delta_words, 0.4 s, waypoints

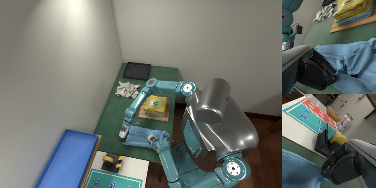R -185 1134 457, -10 98 -16, -52 -19 -84, 0, tips 16 42 122, 22 54 124, 4 53 123. L 31 1094 405, 4 100 -5, 59 -6 -81, 0, tips 16 -42 122, 21 -56 124, 4 -55 124. Base. Camera 1195, -4 78 62, 100 5 0

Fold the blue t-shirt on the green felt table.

R right 3 down 1 away 15 tipnear 3 ccw 2 tipleft 1t501509497i499493497m500500500 L right 6 away 30 tipnear 1 cw 7 tipright 1t501491496i499508497m500502499 B500500500
